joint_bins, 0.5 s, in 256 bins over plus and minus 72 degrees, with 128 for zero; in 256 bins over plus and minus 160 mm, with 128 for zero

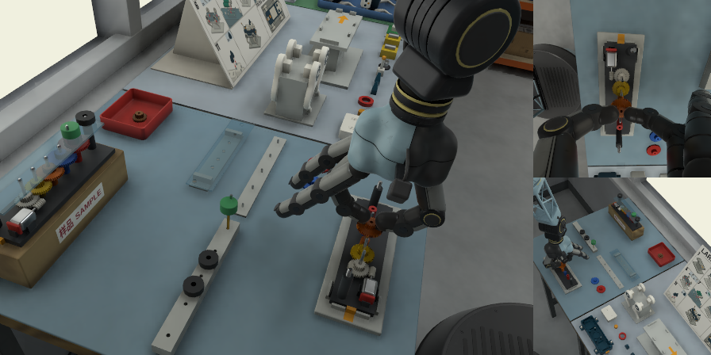R joints -11 35 7 129 -21 14 40, 537 145 70, 4 0 -100, 100 -6 4, 6, tips 0 -17 158, 30 112 168, 0 13 160, -30 110 168. Torso joints 534. Camera 595 589 502, 15 -74 -66, -96 -26 8

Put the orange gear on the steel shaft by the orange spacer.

126 133 125 128 127 123 129 4 128 128 128 128 126 130 128 129 129 128 128 128 128
